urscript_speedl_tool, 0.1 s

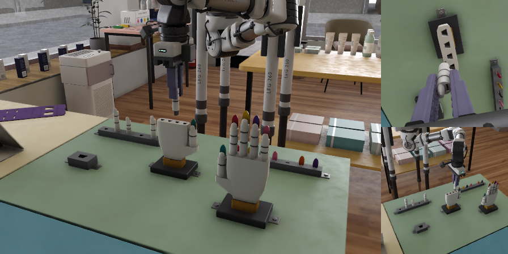R -36 243 806, 0 100 0, 41 0 91, 15. Base. Camera 459, 0 38 92, 100 1 0

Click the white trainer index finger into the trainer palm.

speedl(in_tool([-0.023, 0.013, 0.056, 0.00, 0.00, 0.00]), a=5)
rq_move(255)
set_base([0.000, 0.000, 0.00])
